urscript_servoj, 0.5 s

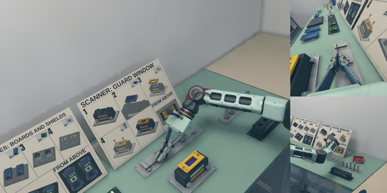R joints 48 105 94 74 127 -72 -77, 606 115 26, -4 82 -58, 100 6 1, 4. Torso joints 364. Camera 27 461 793, 71 -41 -57, -59 -79 -16
servoj([0.8357, 1.8332, 1.6437, 1.2937, 2.2180, -1.2491, -1.3482])
rq_move(248)
set_torso([0.364])

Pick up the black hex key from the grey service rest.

servoj([0.8460, 1.7837, 1.6457, 1.3420, 2.2090, -1.2411, -1.2988])
rq_move(255)
